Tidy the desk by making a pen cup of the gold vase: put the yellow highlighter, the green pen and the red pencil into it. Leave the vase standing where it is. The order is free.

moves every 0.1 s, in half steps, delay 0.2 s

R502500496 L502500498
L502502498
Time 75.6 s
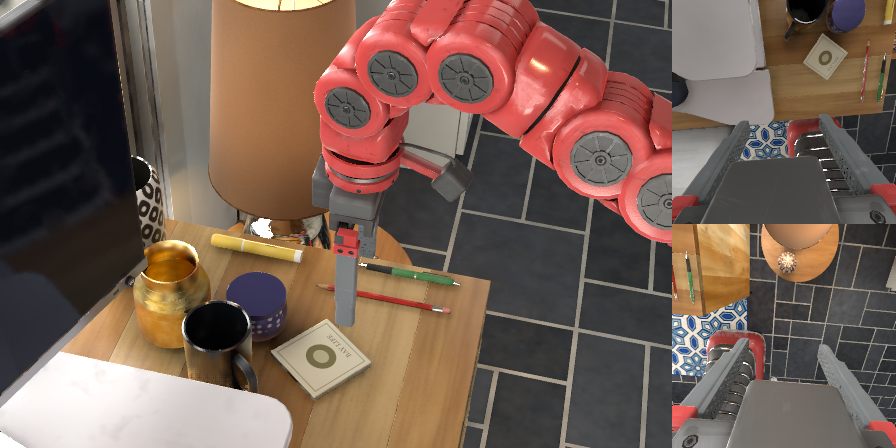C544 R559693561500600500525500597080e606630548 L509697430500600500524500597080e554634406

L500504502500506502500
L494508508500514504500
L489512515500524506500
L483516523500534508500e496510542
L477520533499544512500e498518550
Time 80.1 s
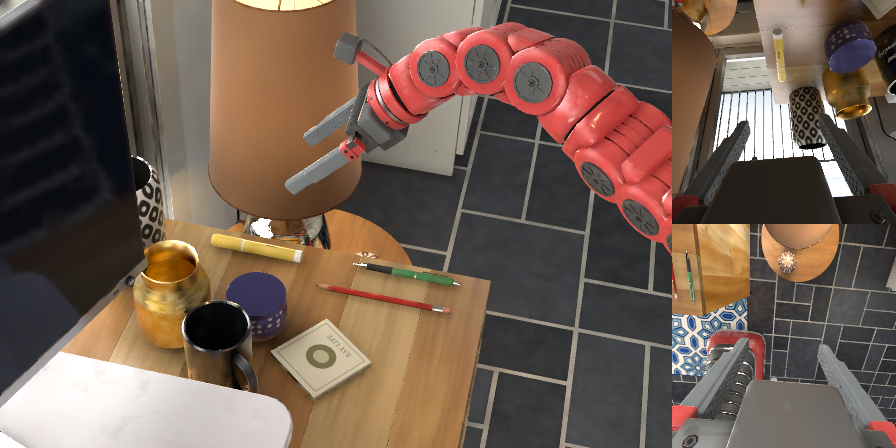C544 R559692561500600500525500597080e606630548 L495724504433573515477500403080e578682459

R502544498e501546514 L504544498e495532512
R502558498e503558514 L502558498e495544512
R502568496e503564514 L502568498e497552512
R502562498e503560514 L502562498e497548512
R502556498e501556514 L504556498e497546512
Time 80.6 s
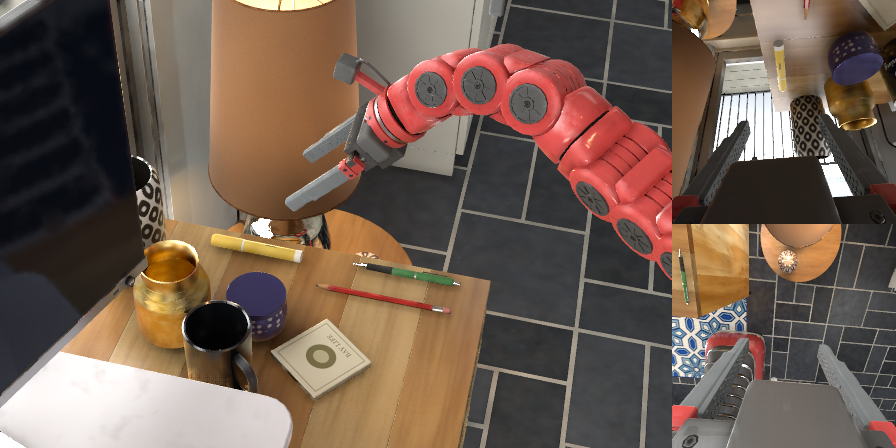C544 R559701561500600500525500597080e606637548 L495732504433573515477500403080e578689459

R504552498e501554514 L502552498e495544512
R502552496e501554512 L502552498e495544512
R502546496e501552514 L502548498e495540512
R502534498e499542514 L504536498e495532512
R502518498 Le495512512
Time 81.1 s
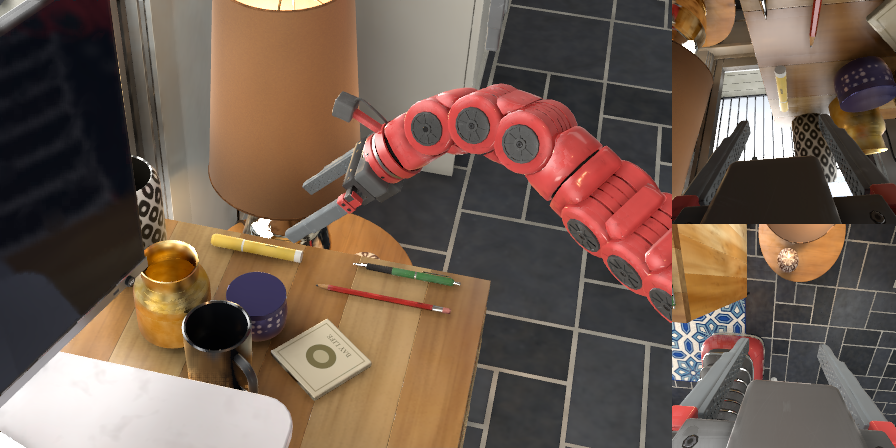C544 R559714561500600500525500597080e606650548 L494745504433573515477500403080e578702459

hold
hold
hold
hold
hold
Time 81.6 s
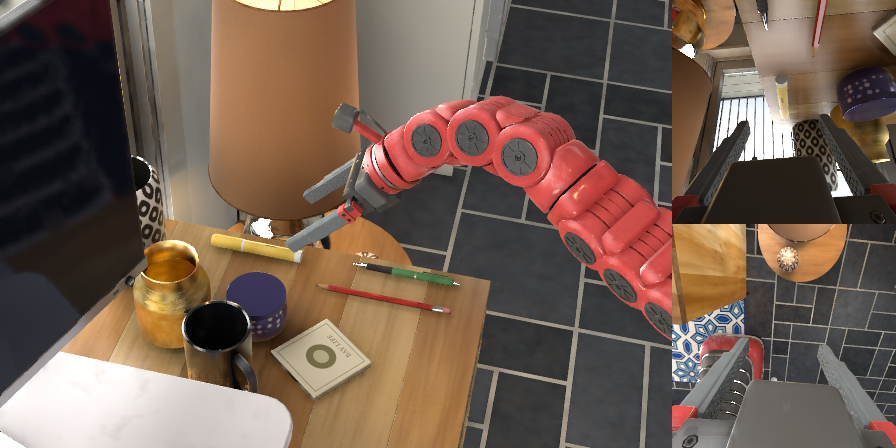C544 R559717561500600500525500597080e606655548 L495748504433573515477500403080e578707459

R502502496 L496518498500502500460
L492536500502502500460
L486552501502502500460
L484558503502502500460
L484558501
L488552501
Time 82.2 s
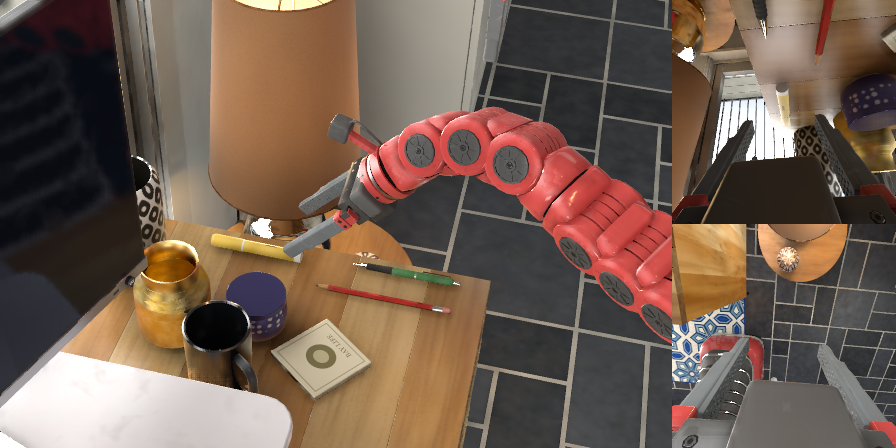C544 R559717561500600500525500597080e606655548 L493753505434573516477500403063e576708459

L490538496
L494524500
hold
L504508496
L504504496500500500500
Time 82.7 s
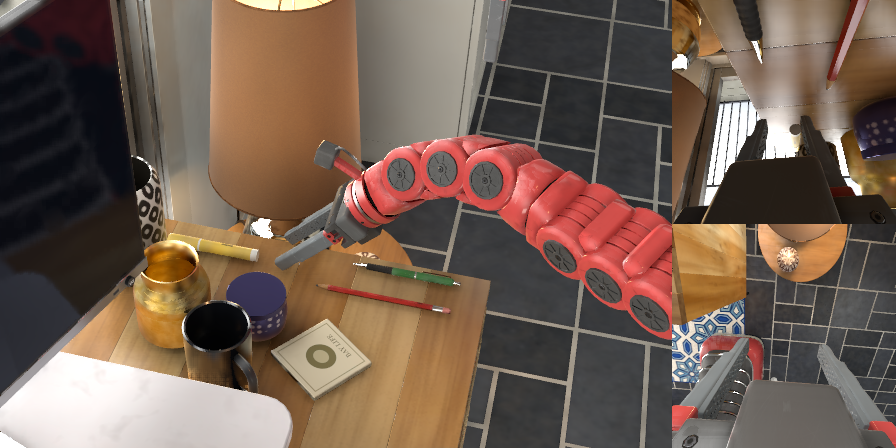C544 R559717561500600500525500597080e606655548 L489763506434573516476500403038e572709458

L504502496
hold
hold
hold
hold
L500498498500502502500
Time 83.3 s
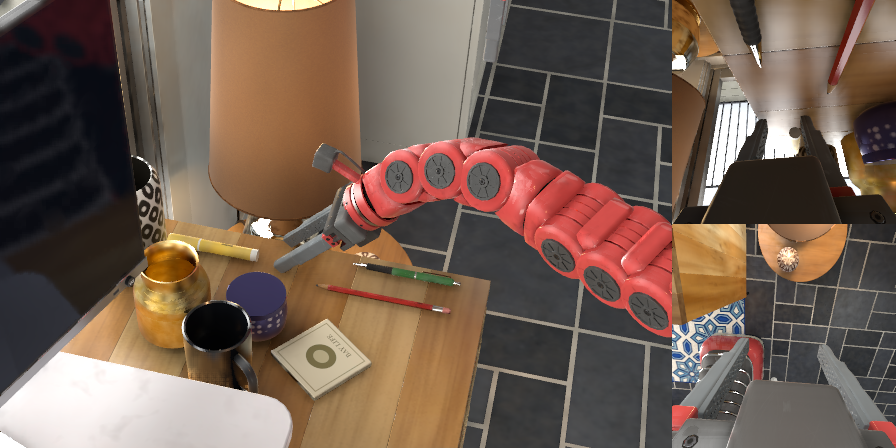C544 R559717561500600500525500597080e606655548 L489764506434573516477500403038e571709458

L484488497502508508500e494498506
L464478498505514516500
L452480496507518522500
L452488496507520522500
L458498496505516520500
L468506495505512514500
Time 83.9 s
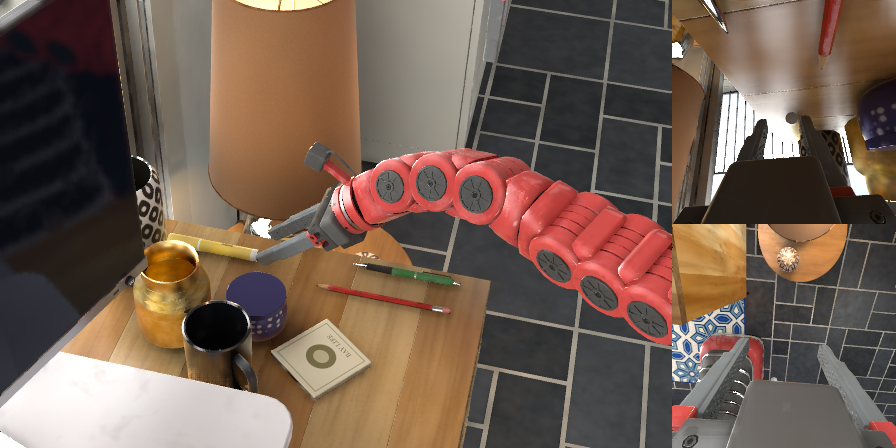C544 R559717561500600500525500597080e606655548 L483761506429566524469500405038e570710456

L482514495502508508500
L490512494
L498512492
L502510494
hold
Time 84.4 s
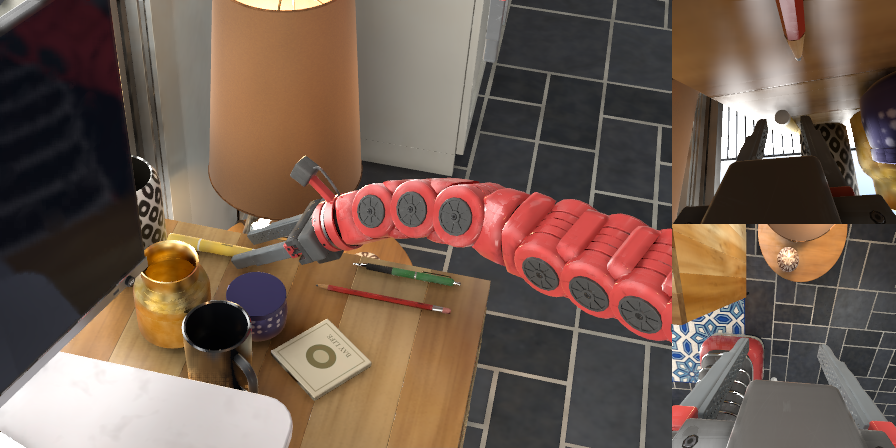C544 R559717561500600500525500597080e606655548 L476763506426560530462499408038e565709452

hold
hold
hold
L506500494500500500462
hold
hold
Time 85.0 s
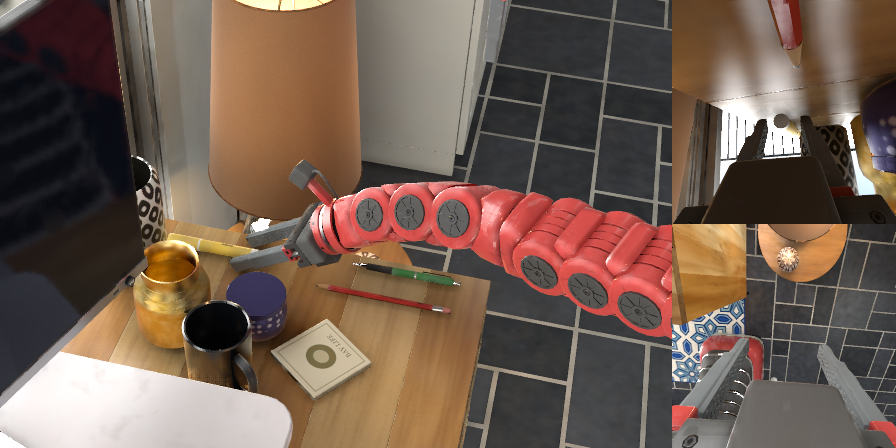C544 R559717561500600500525500597080e606655548 L476764506426560531462500408038e564709453

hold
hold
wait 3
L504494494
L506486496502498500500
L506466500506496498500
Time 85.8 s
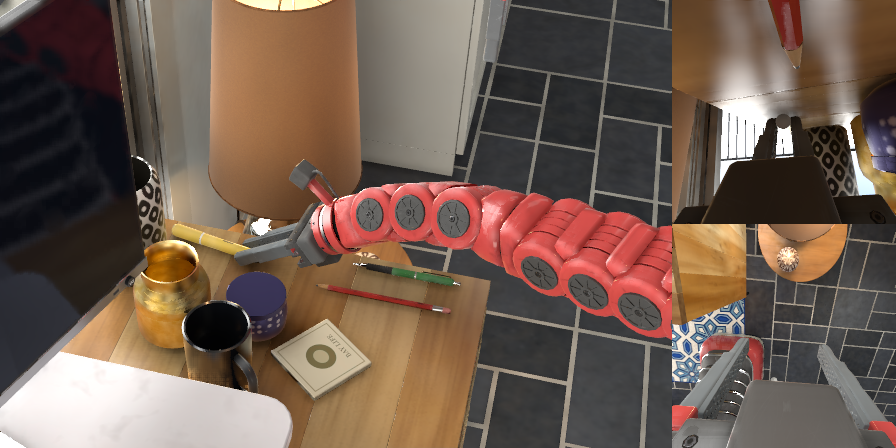C544 R559717561500600500525500597080e606655548 L476764506426560531462500408015e564709453

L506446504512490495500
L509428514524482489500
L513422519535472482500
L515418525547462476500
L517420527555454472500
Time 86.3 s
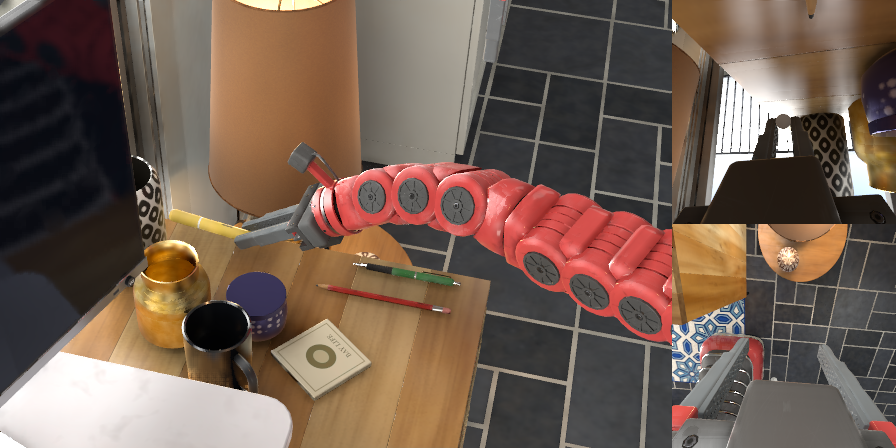C544 R559717561500600500525500597080e606655548 L476756507426560530467507406015e565706452

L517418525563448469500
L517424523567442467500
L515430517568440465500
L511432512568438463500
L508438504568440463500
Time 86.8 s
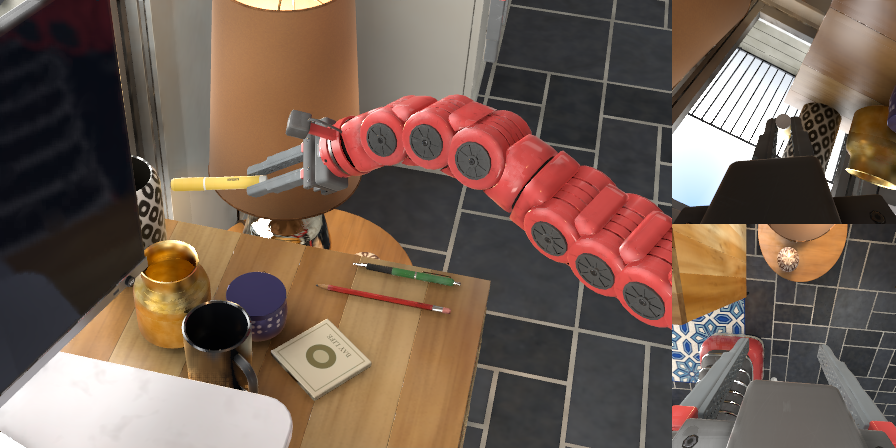C544 R559717561500600500525500597080e606655548 L480738513429563532507551414015e567701458

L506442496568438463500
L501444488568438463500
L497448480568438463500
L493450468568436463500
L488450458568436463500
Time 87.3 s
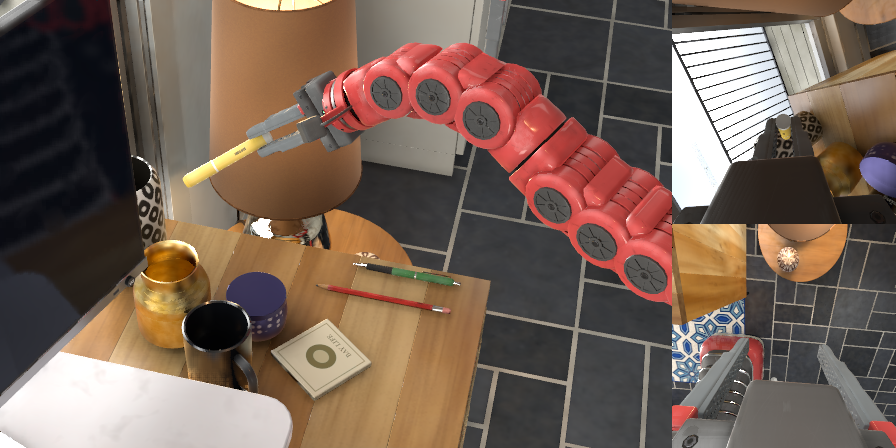C544 R559717561500600500525500597080e606655548 L481723515432565533556576467015e567693461

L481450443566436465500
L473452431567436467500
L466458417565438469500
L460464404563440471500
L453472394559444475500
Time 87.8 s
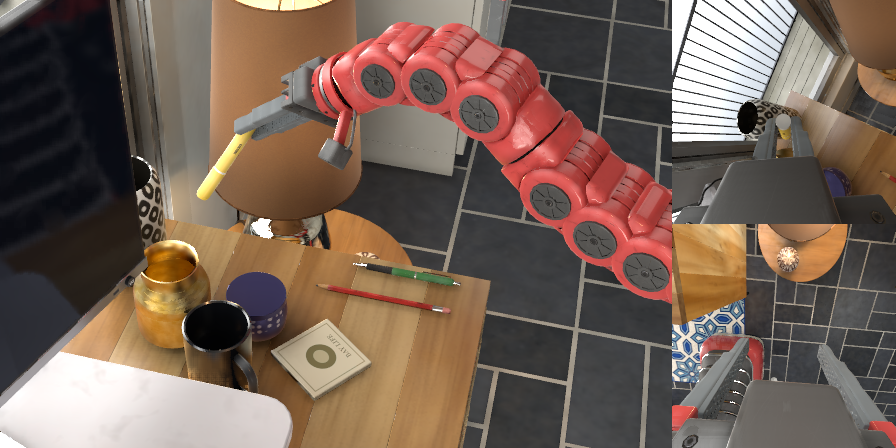C544 R559717561500600500525500597080e606655548 L478712505433566534574556538015e563687455

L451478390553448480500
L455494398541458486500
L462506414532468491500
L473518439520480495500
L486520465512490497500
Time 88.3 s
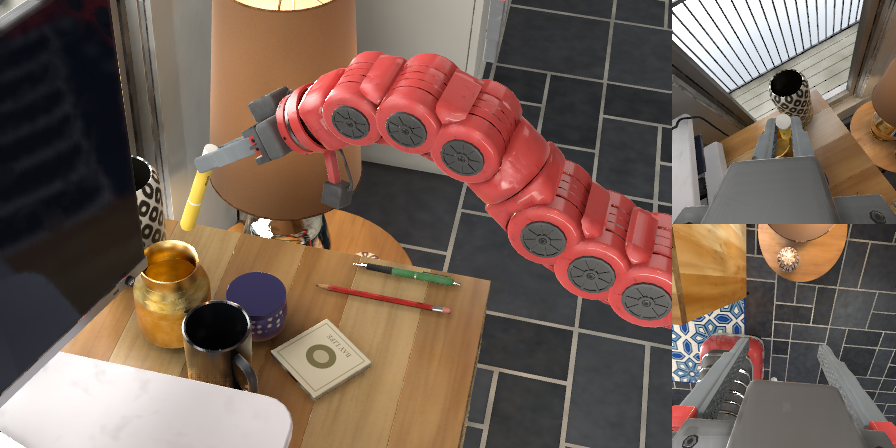C544 R559717561500600500525500597080e606655548 L468706483431564534555516582015e556686440

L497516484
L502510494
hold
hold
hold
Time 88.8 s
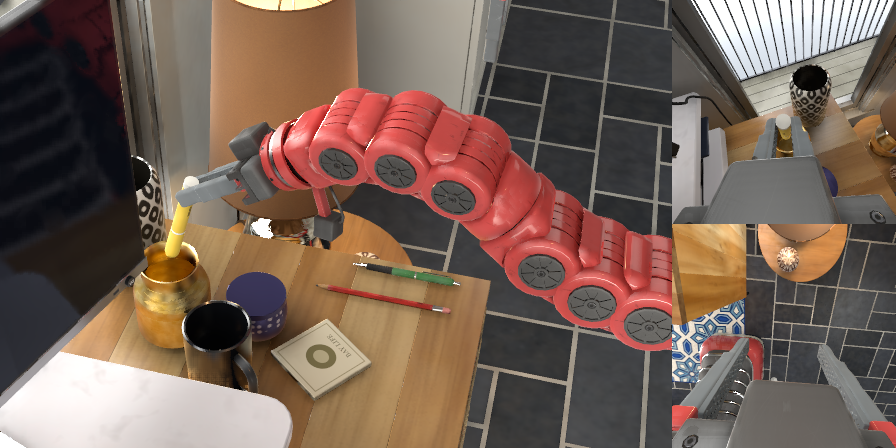C544 R559717561500600500525500597080e606655548 L465709474429562534547507588015e555690434

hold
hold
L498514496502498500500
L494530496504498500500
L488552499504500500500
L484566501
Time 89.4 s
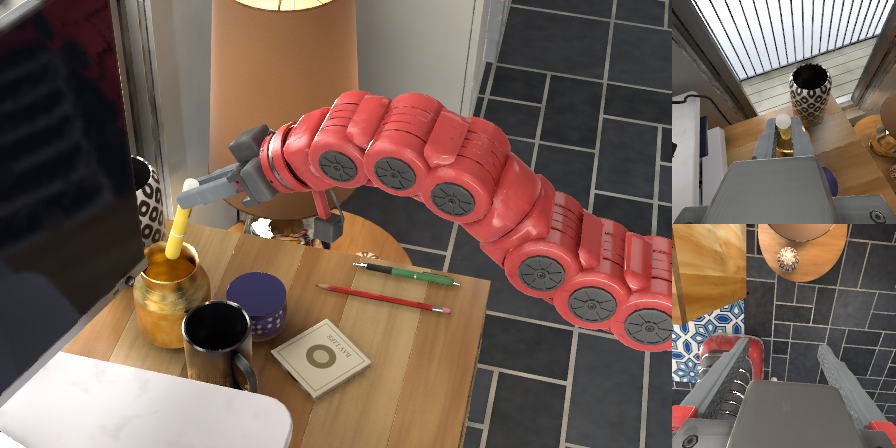C544 R559717561500600500525500597080e606655548 L464710474429562533547506588015e555690434

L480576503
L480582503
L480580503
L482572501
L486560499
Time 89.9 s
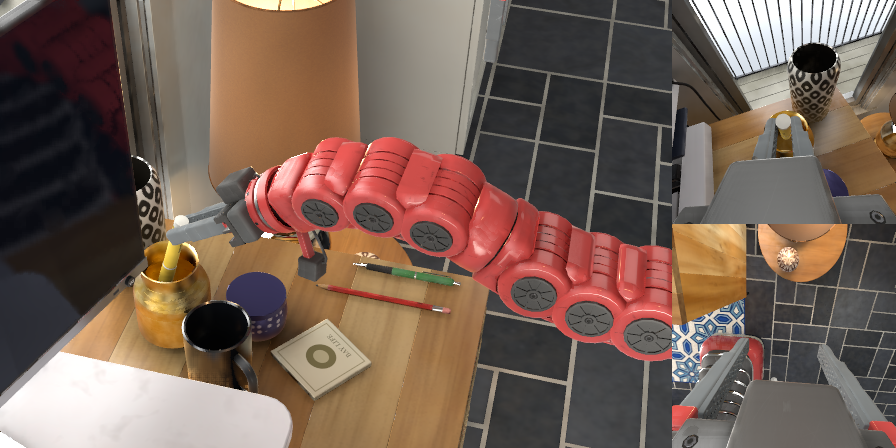C544 R559717561500600500525500597080e606655548 L460726476429562535547505588015e554697434

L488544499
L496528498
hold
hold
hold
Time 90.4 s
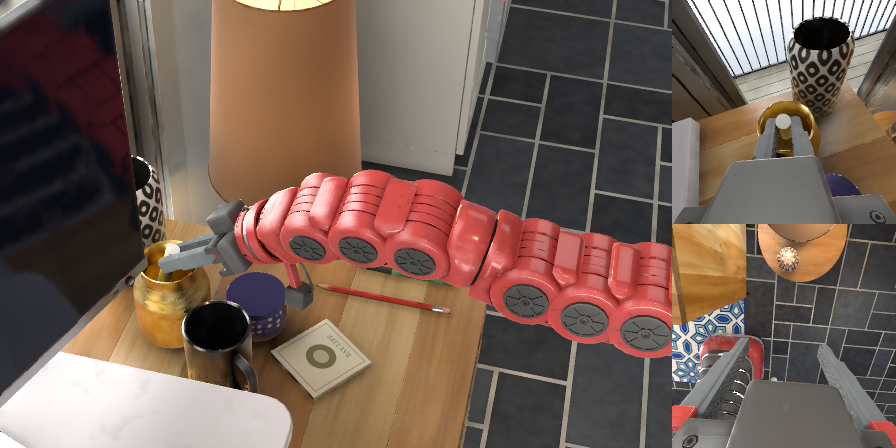C544 R559717561500600500525500597080e606655548 L457737476429561535547505588015e553700435

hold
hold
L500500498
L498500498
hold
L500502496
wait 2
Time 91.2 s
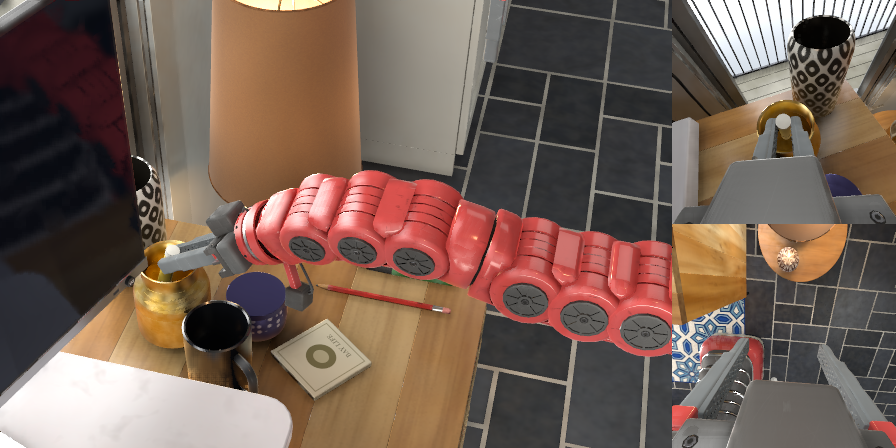C544 R559717561500600500525500597080e606655548 L457737477429561535547505588015e553700435

L500500496502500500511
hold
hold
hold
hold
hold
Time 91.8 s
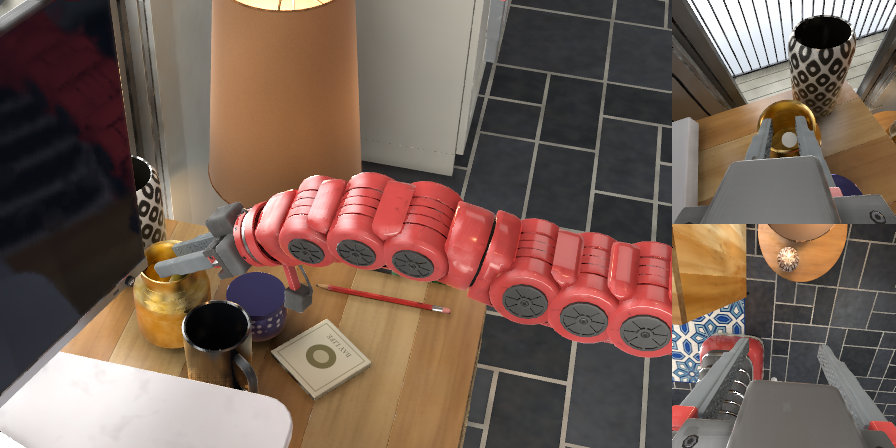C544 R559717561500600500525500597080e606655548 L457737476429561535547504588026e553700434

hold
L502500498
L504498496
L508494494
L514486491
L518478489
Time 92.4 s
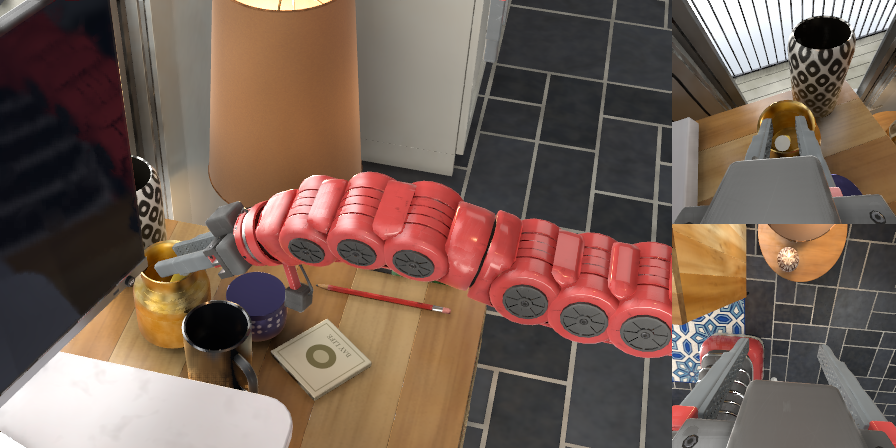C544 R559717561500600500525500597080e606655548 L457737476429561535547504588026e553700434

L519466487
L523468485498500500504
L529466485496504502500
L539472482490510502500
L549480484480520507500
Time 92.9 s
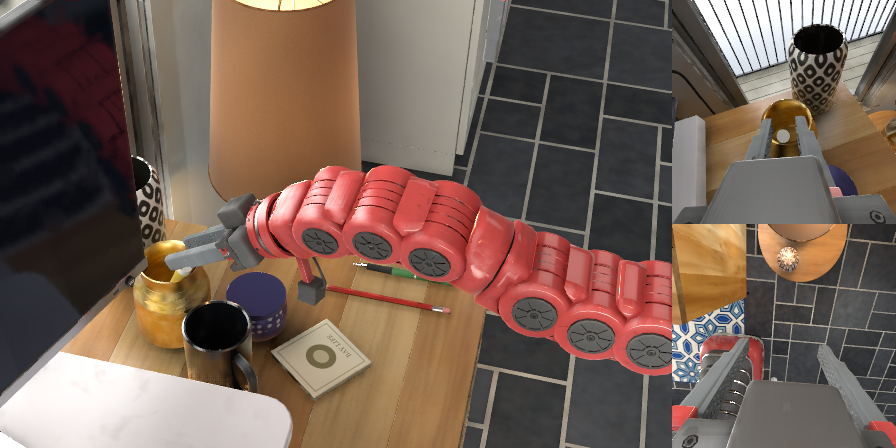C544 R559717561500600500525500597080e606655548 L461732474429561535547505588026e555703433

L559490485468532511500
L570508493457544516500
L574514499449554522500
L580522508441560525500
L585522518435564527500
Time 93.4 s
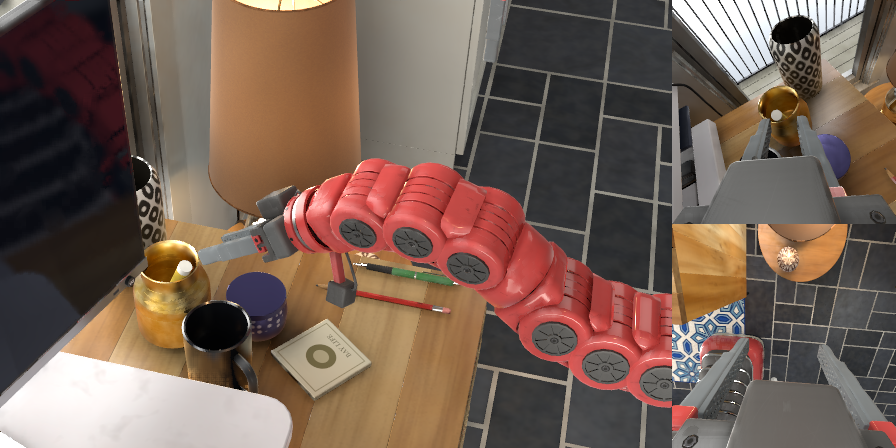C544 R559717561500600500525500597080e606655548 L473728472431563536561523576030e561709429

L587520526433568529500
L590522532431568529500e541518520
L590518536431570531500e541514522
L594522538429570531500
L596520540429570531500
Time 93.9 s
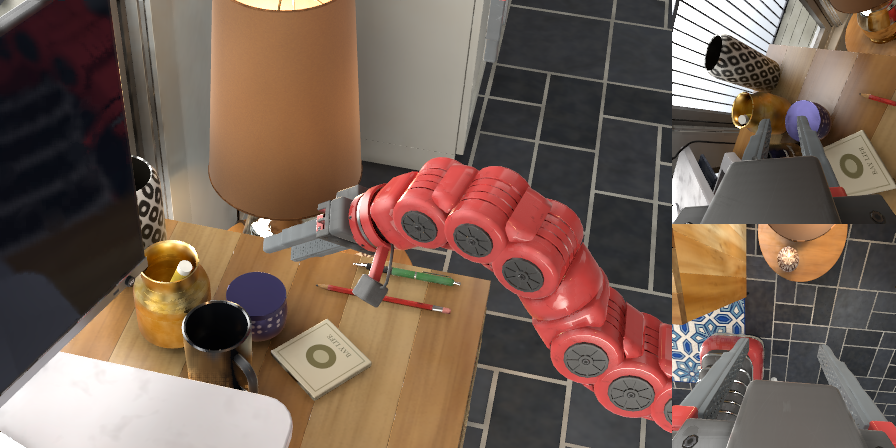C544 R559717561500600500525500597080e606655548 L492732476435567537576563519030e570717429

L596524540429568529500
L596526538429566527500
L596524538429568529500
L598530534427566527500
L597532530427566527500
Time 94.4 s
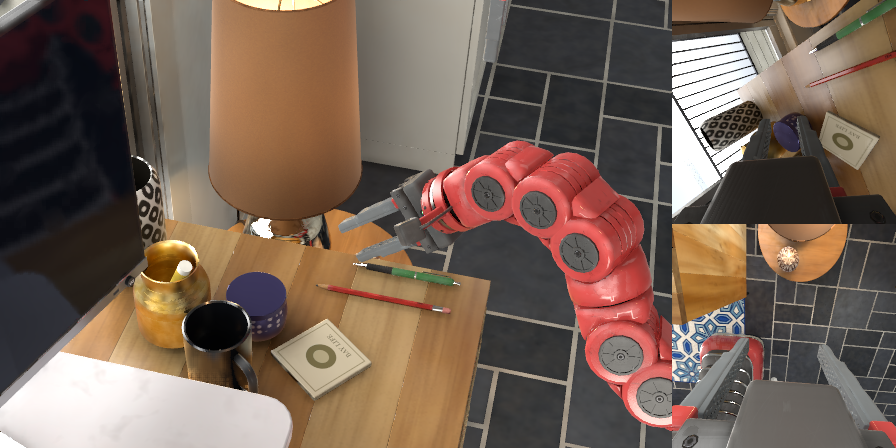C544 R559717561500600500525500597080e606655548 L513737486437571532549568446030e580720432

L595530528427564527500e535476522
L593534520429562525500e533474519
L581532512437554521500e529476523
L564526507449544516500
L544522502462530512500
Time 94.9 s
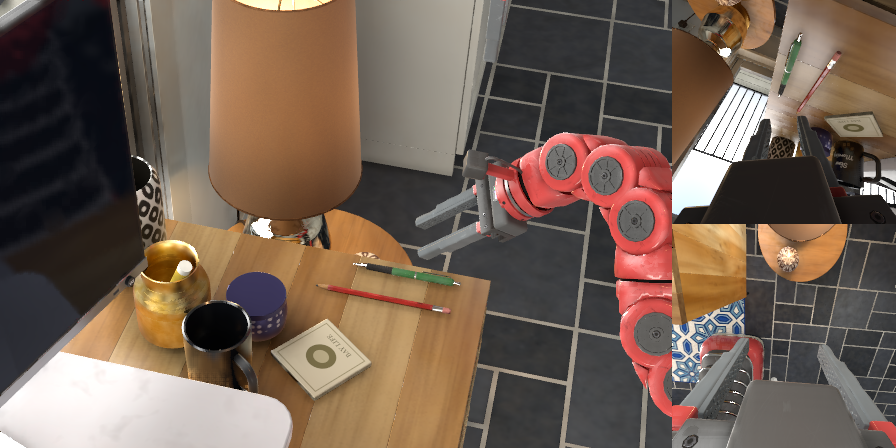C544 R559717561500600500525500597080e606655548 L534744493436573523499529404030e588719433

L528516501476518507500
L514508499488510503500
L506504498
hold
hold
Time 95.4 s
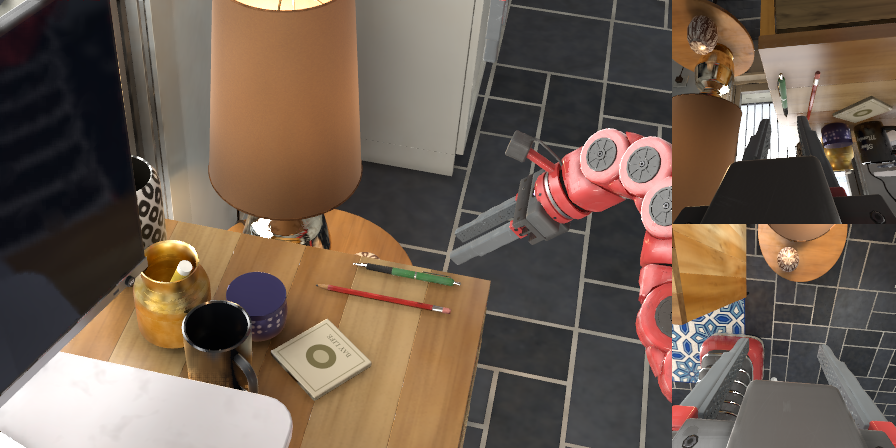C544 R559717561500600500525500597080e606655548 L544748494434573517475501403030e592718434

L496516498
L490534498e511524524
L484550501500498498500e517540525
L482558501
L484558501
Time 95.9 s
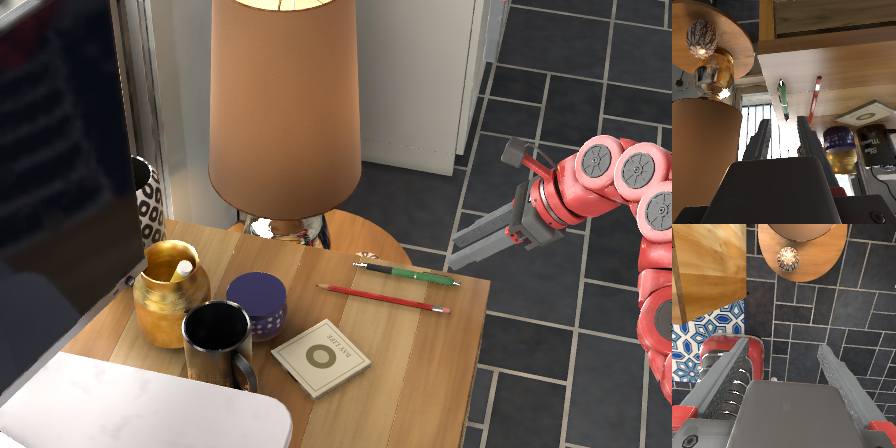C544 R559717561500600500525500597080e606655548 L543752494434573517475500403030e592719434

L486552499
L490538498
L494526498
hold
hold
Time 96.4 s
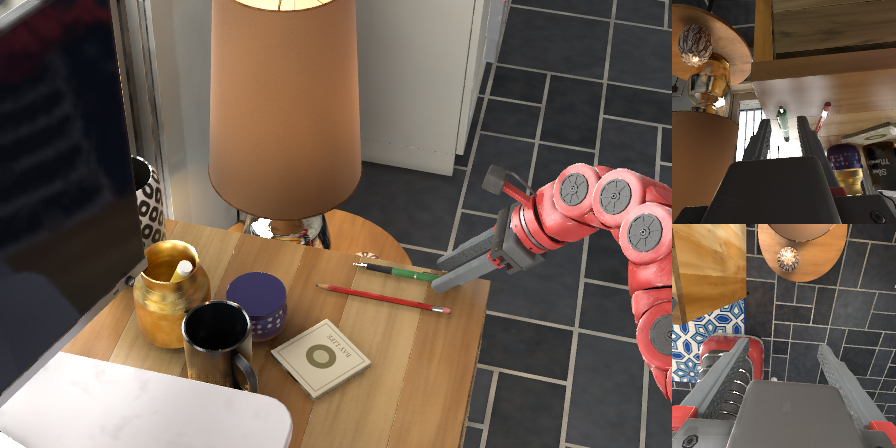C544 R559717561500600500525500597080e606655548 L539763495435574517475500403030e594726435

L500502496
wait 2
L500502498500500500470
hold
L500502498
hold
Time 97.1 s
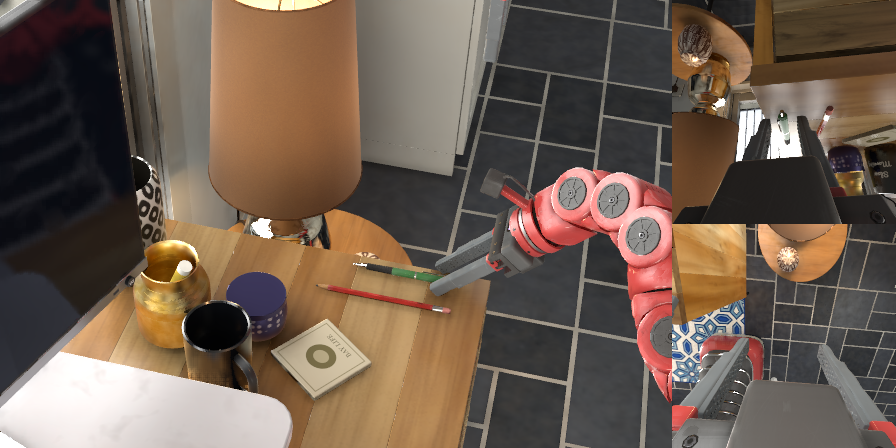C544 R559717561500600500525500597080e606655548 L539764495434573517475500403028e594727435

hold
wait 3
L498492498502498500500
L496478498504496500500
L482456497512490499500
L468438495522482497500
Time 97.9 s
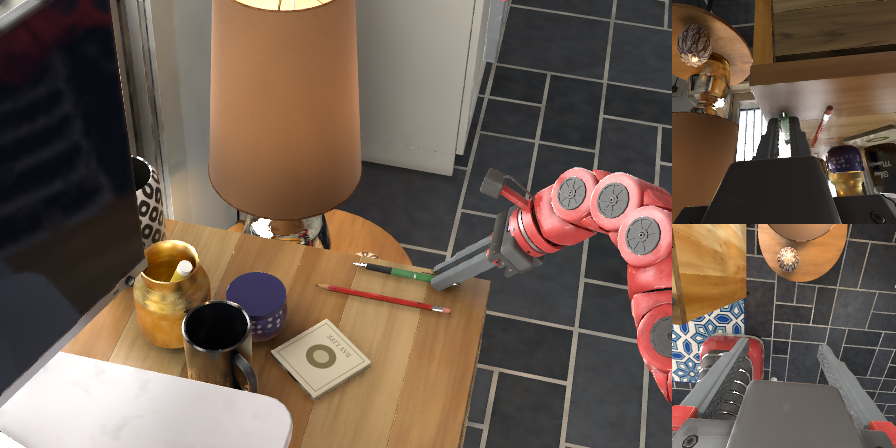C544 R559717561500600500525500597080e606655548 L539764495434574517475500403011e594727435

L448422492536470494500
L431412489548460492500
L421406486556452489500
L417410480558450489500
L415412474559448487500
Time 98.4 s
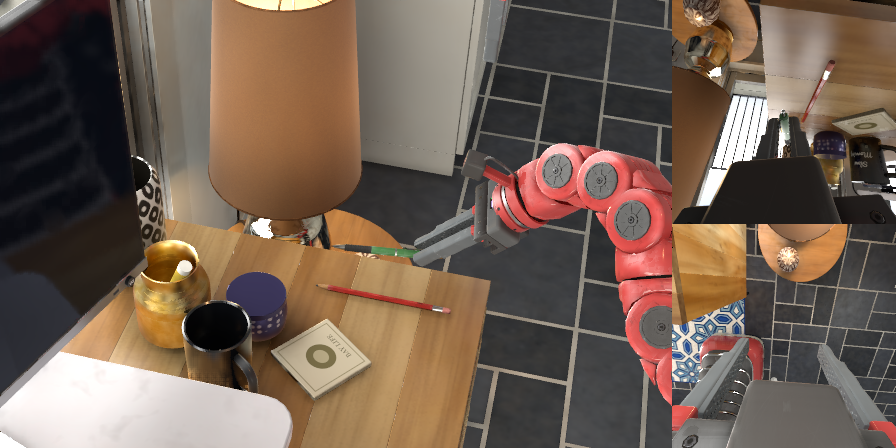C544 R559717561500600500525500597080e606655548 L530750495434572520493520402011e589721435

L414416468561446487500
L414416464563446485500
L414422460563446483500
L414424456565446481500
L416428454567444481500
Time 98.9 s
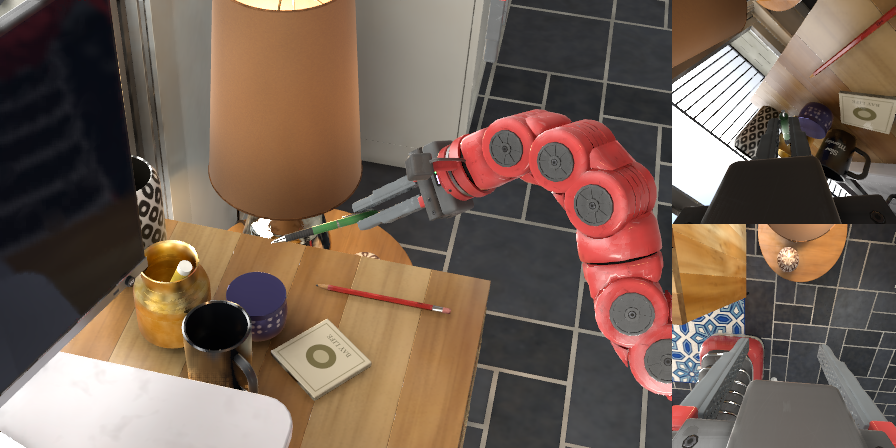C544 R559717561500600500525500597080e606655548 L511730489432569525534560427011e579712436

L418432452569442479500
L418438450569442477500
L422442451571444475500
L424448455571444475500
L428452461571446475500
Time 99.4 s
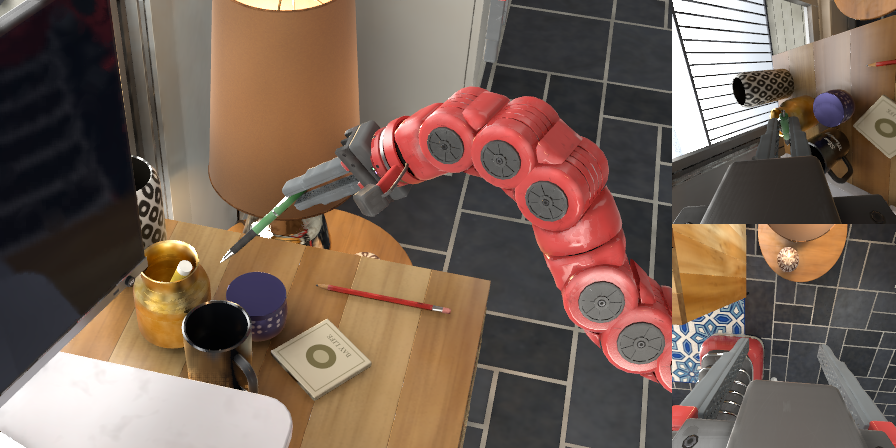C544 R559717561500600500525500597080e606655548 L491714480431566530565575487011e568701433

L431458469569448473500
L439468479565450473500
L443468489561454475500e488440537
L452478498555460476500
L456480506551464478500
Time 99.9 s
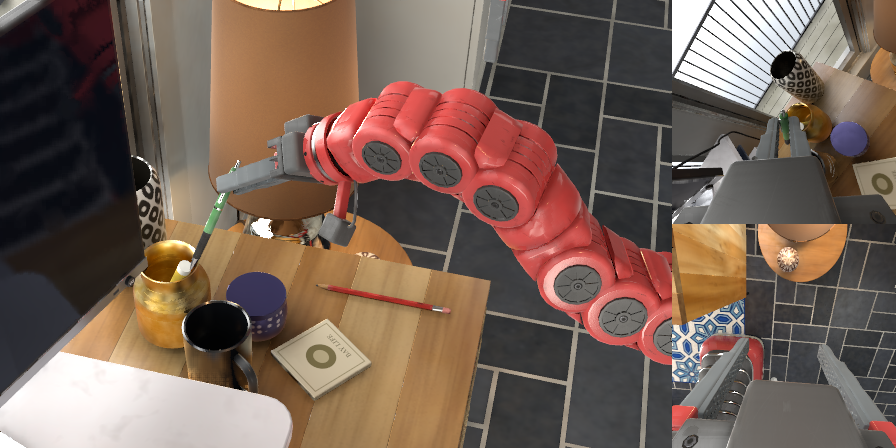C544 R559717561500600500525500597080e606655548 L474703472431562537571548552011e560690430

L465490514545468480500
L469496517539472480500
L475510519531478485500
L483524519525484487500
L489530513516488493500
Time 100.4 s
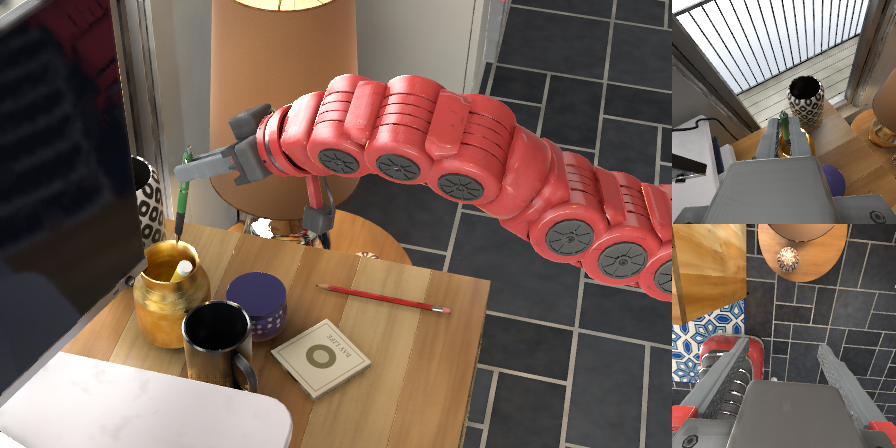C544 R559717561500600500525500597080e606655548 L464699474431559542557509581011e557677435

L496530506508494496500
L500522500
hold
hold
hold
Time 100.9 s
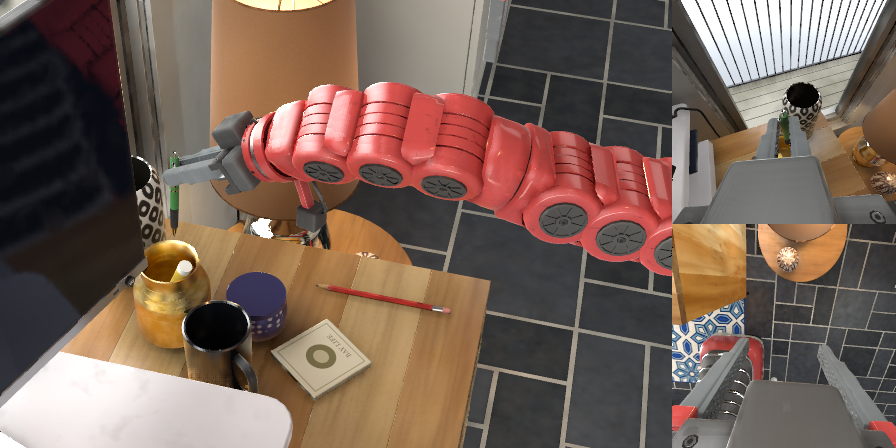C544 R559717561500600500525500597080e606655548 L461704477431558543551496586011e556675437

hold
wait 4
L502516496502500500500
L502534498
L500558500
L498574504502500500500
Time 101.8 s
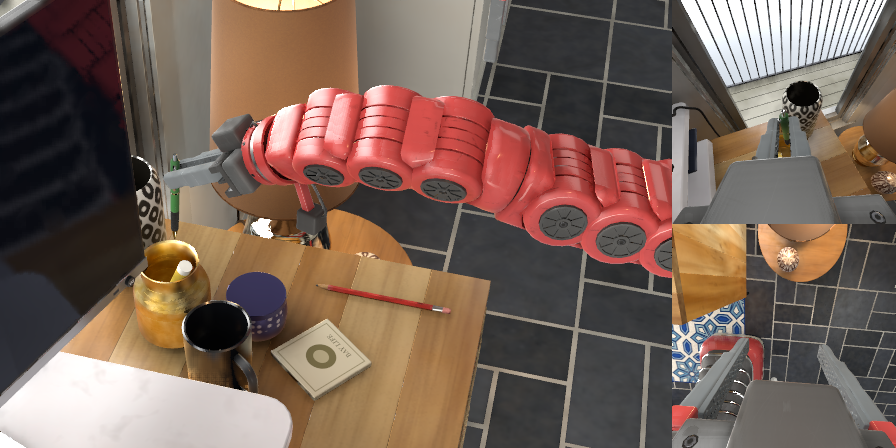C544 R559717561500600500525500597080e606655548 L461705477431558543551496586011e556676437

L494584504
L494588504
L494588506
L496580506
L496562504e497518518
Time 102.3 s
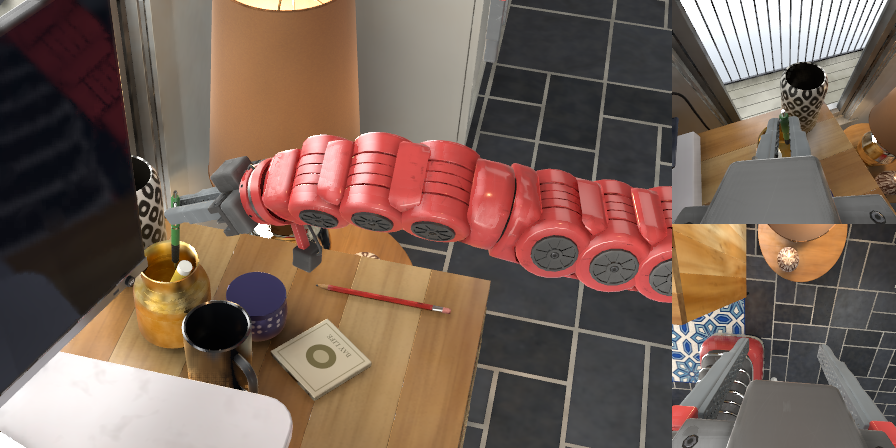C544 R559717561500600500525500597080e606655548 L460721478432558544551495586011e556687437

L498548502
L500528498
hold
hold
hold
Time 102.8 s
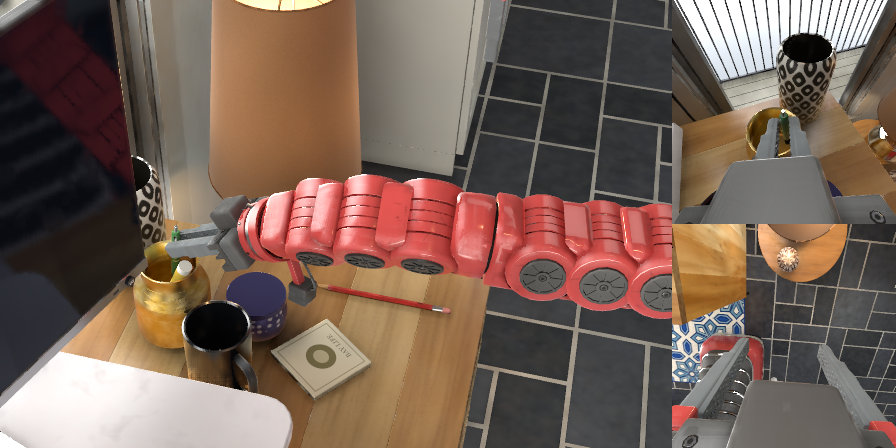C544 R559717561500600500525500597080e606655548 L459734480431558544551495586011e555694437

hold
L502502496500500500510
L500502496500500500508
hold
hold
hold
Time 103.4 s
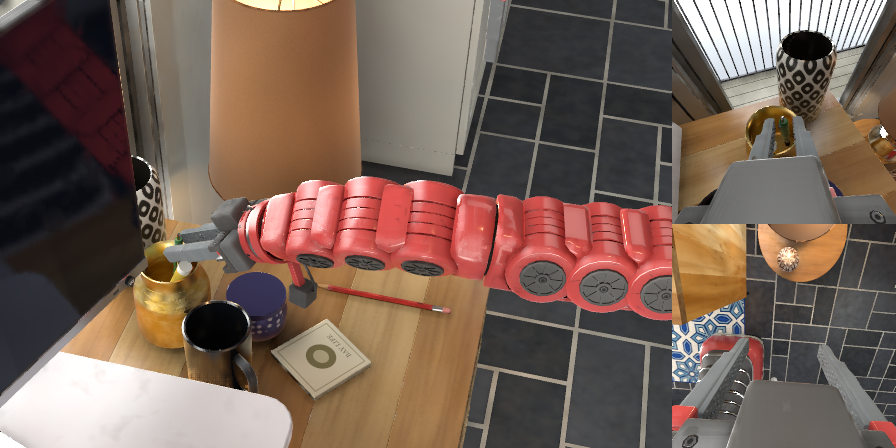C544 R559717561500600500525500597080e606655548 L459735480431558544551495586019e555694437

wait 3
L502500498
hold
hold
L506496494
L510490492
L515480487
L521470481
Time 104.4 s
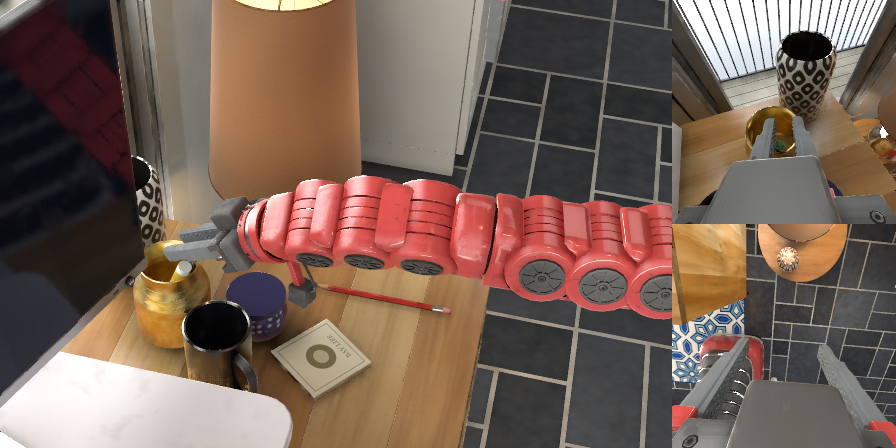C544 R559717561500600500525500597080e606655548 L459734480431558544551495586019e555694437

L529460477500500502500
L533458474496504504509
L535460474484514511500
L535464480471526517500
L537476486457538524500
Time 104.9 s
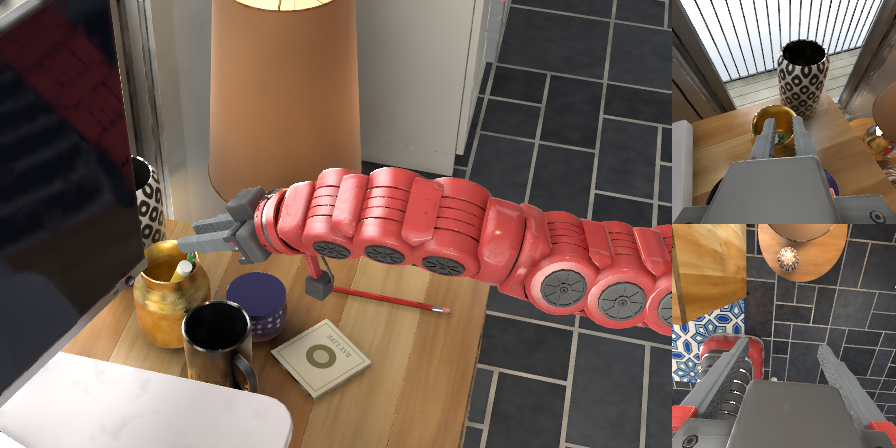C544 R559717561500600500525500597080e606655548 L464728476431558544551496586022e560697434

L538484492447546530500
L546492498439554535500
L552498504434558537500
L558502509430562537500
L565510515428564535500
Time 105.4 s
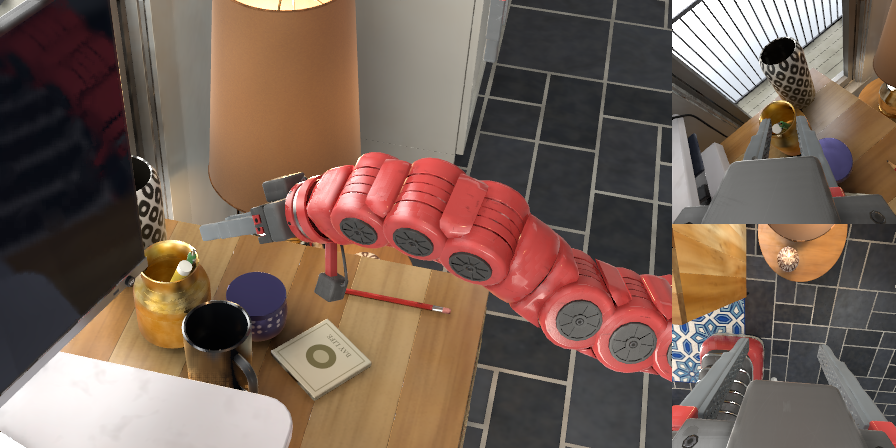C544 R559717561500600500525500597080e606655548 L473722474432560543570534563028e562702427

L571516517425566533500
L577520521425566533500
R502500498 L583528522423566531500
L587536522423566531500
L591538522425568529500
